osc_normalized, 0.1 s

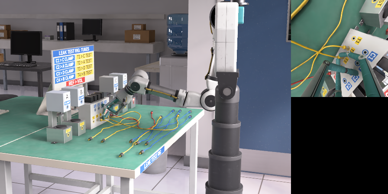R 623 -274 42, 67 -16 -73, 71 -16 68, 35, tips 0 53 154, 9 -2 198, -9 0 198. Base. Camera -22 1854 562, 19 -96 -18, -98 -20 0

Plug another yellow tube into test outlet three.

[0.000, 0.000, 0.000, 0.000, 0.000, 0.000, 0.49, 0.000, 0.000, 0.000, -0.013, -0.006, -0.006, 0.012, -0.006, -0.012, 0.000, 0.000, 0.000]
